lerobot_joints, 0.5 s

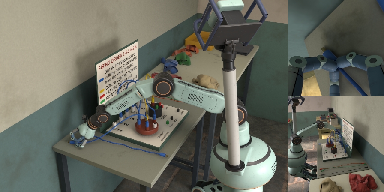R joints -25 54 62 -19 15 -165, 706 341 8, 59 25 -77, -69 -34 -64, 2, tips 0 -7 127, 10 3 132, -11 3 132. Torso joints 193. Base. Camera -289 1432 1048, 41 -78 -47, -88 -47 0
{"j1.pos": -25.3, "j2.pos": 54.2, "j3.pos": 61.5, "j4.pos": -18.9, "j5.pos": 15.4, "j6.pos": -165.5, "grip.pos": 2, "thumb_x.pos": 0.0, "thumb_y.pos": -6.5, "thumb_z.pos": 127.4, "index_x.pos": 9.8, "index_y.pos": 3.2, "index_z.pos": 132.4, "middle_x.pos": -10.6, "middle_y.pos": 2.6, "middle_z.pos": 132.4, "t1.pos": 193.3, "forward.pos": 0.0, "left.pos": 0.0, "turn_left.pos": 0.0}

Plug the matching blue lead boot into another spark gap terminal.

{"j1.pos": -25.4, "j2.pos": 52.1, "j3.pos": 61.7, "j4.pos": -17.4, "j5.pos": 17.2, "j6.pos": -167.1, "grip.pos": 0, "thumb_x.pos": 0.0, "thumb_y.pos": -1.6, "thumb_z.pos": 125.4, "index_x.pos": -8.1, "index_y.pos": -4.1, "index_z.pos": 117.7, "middle_x.pos": 7.3, "middle_y.pos": -3.8, "middle_z.pos": 117.7, "t1.pos": 193.3, "forward.pos": 0.0, "left.pos": 0.0, "turn_left.pos": 0.0}
